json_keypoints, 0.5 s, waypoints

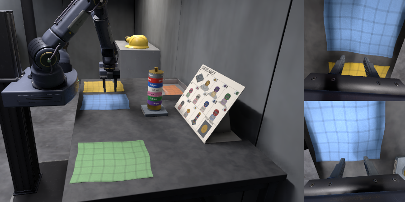R 355 -29 103, 0 0 -100, 100 -1 0, 49. L 357 156 103, 1 0 -100, -100 0 -1, 49. Base. Camera 286 -1318 552, 22 90 -37, 97 -22 5
{"right": {"points": [354.8, -28.6, 223.0, 320.7, -28.4, 102.8, 390.1, -28.9, 103.1]}, "left": {"points": [356.3, 156.1, 222.7, 322.5, 156.1, 102.5, 391.9, 155.9, 103.0]}, "base": [0.0, 0.0, 0.000]}

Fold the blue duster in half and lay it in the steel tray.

{"right": {"points": [357.0, -27.1, 222.2, 322.6, -27.1, 102.1, 392.0, -27.6, 102.3]}, "left": {"points": [358.4, 157.7, 221.6, 324.3, 157.5, 101.4, 393.7, 157.3, 101.8]}, "base": [-22.8, -19.9, -0.002]}
